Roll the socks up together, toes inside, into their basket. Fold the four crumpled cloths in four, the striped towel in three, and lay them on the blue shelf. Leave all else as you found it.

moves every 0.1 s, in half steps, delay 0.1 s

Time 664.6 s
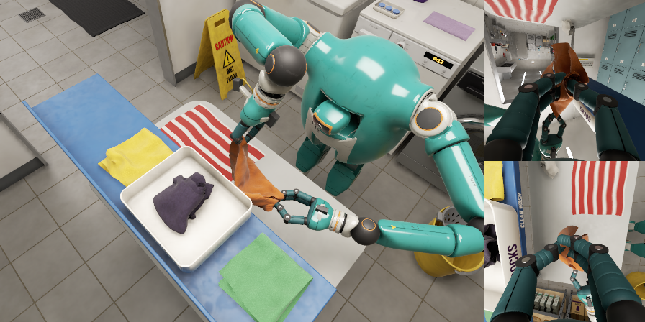C556 R502645365467594504564519574000t500494645i512498643m488505648e506609432 L532692345409510540460500408000t500511645i512495647m488496645e659679318

Lt500519501i500478500m500477501
Lt500509501i500489500m500489500
Li500497500m500497500
Li500499500m500499500
Lt500494498i500504499m500505499
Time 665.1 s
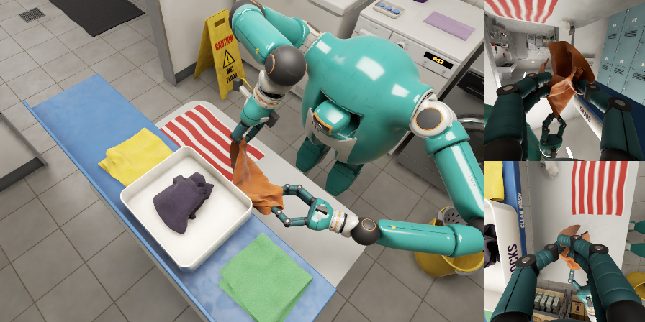C556 R502645365467594504564519574000t500494645i512498643m488505648e506609432 L532692345409510540460500408039t500528645i512473646m488473646e659679318

Lt500488496i500509498m500509498
Lt500487496i500511498m500511498
Lt500492498i500507499m500507499
Lt500498501i500503500m500503500
Lt500501502i500500501
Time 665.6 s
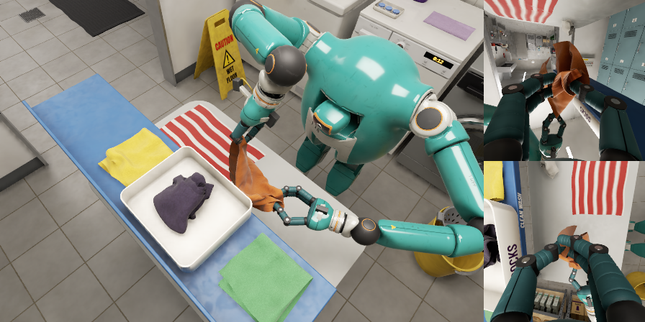C556 R502645365467594504564519574000t500494645i512498643m488505648e506609432 L532692345409510540460500408017t500516642i512482644m488482644e659679318

Lt500503502m500499501
L506500497i500499501
L517500492t500502501m500499501
L525502489t500502501i500499501
L527502489m500499501
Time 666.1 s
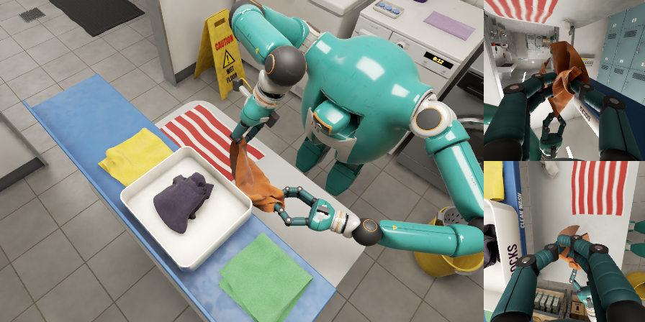C556 R502645365467594504564519574000t500494645i512498643m488505648e506609432 L533692344409510540460500408020t500518644i512482645m488482645e660679318

L527500489
L527500489
L521500492
hold
L502500498
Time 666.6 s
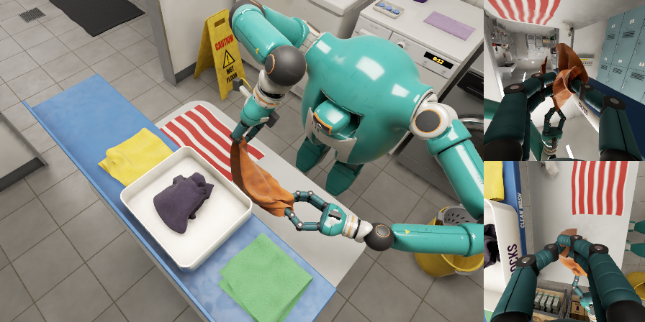C556 R502645365467594504564519574000t500494645i512498643m488505648e506609432 L540692341409510540460500408022t500520645i512481646m488480646e667679320

hold
hold
hold
hold
hold
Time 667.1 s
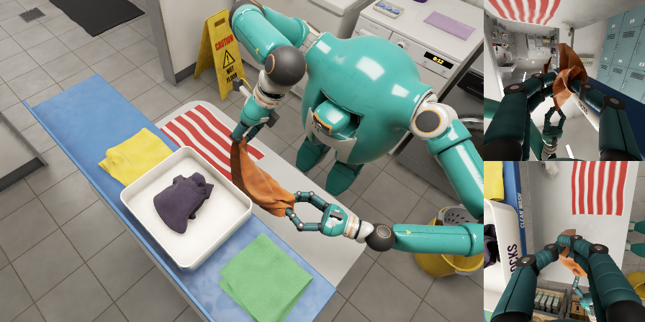C556 R502645365467594504564519574000t500494645i512498643m488505648e506609432 L540692341409510540460500408022t500520645i512481646m488480646e667679321

hold
hold
hold
hold
hold
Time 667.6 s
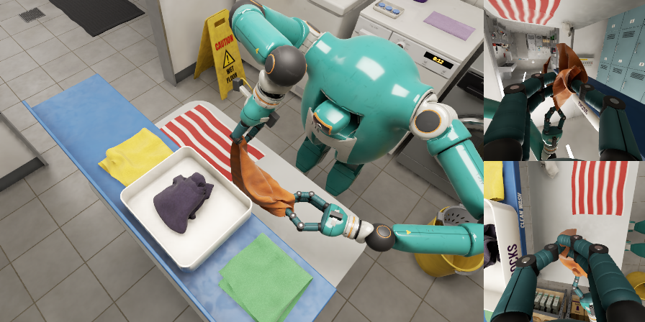C556 R502645365467594504564519574000t500494645i512498643m488505648e506609432 L540692341409510540460500408022t500520645i512481646m488480646e667679321

L498502502
L496504504t500505501i500496501m500496501
L494504505t500515501i500485501m500486501
L494504505t500524501i500476501m500477501
L494506505t500522500i500477500m500478500
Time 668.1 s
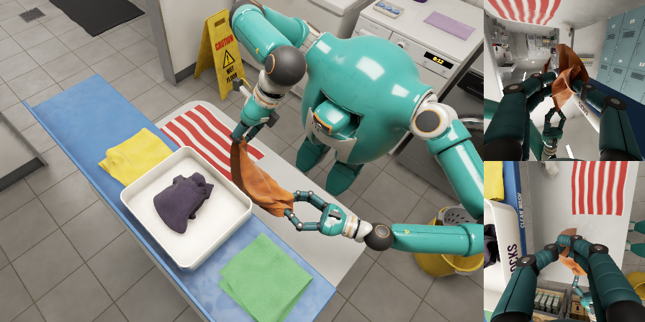C556 R502645365467594504564519574000t500494645i512498643m488505648e506609432 L540693342409510540460500408030t500524646i512477647m488477647e667679320

L495506507i500485499m500485499
L494504505
L494504505
L494504505
L496504504
